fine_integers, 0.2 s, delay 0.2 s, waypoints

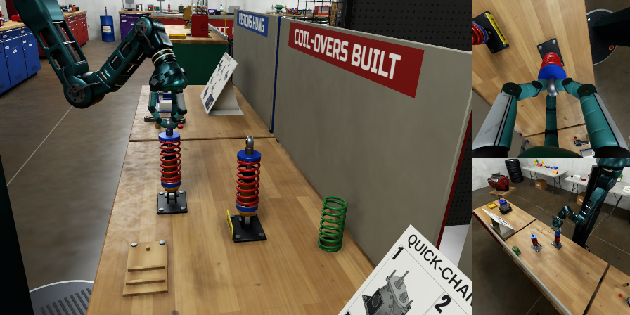R 311 -334 248, 0 1 -100, -16 99 1, 15, tips 0 -15 151, 11 6 151, -18 10 150. Base. Camera -210 -1233 566, 60 71 -38, 77 -64 3
31131,-33405,24793,2581,-31296,-117,1524,0,-1472,15088,1087,628,15134,-1774,1024,15047,0,0,0

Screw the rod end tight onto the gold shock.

30871,-33578,24884,-838,-31385,-64,107,0,637,13829,-1626,-980,13030,578,-348,13556,-19,0,-14
